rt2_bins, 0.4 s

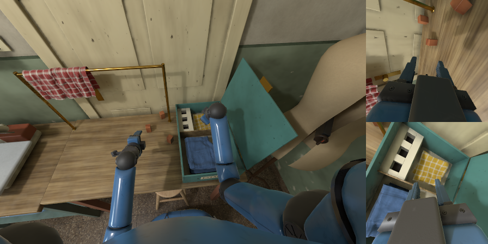R 613 -192 186, 53 0 -84, 53 -78 34, 42. L 527 185 164, 82 -2 -58, -58 2 -82, 54. Base. Head -6 53. Camera 104 -8 829, 60 -6 -79, -10 -100 0

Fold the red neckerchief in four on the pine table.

0 113 141 127 99 109 167 134 129 116 130 128 126 119 110 128 128 128 128 128
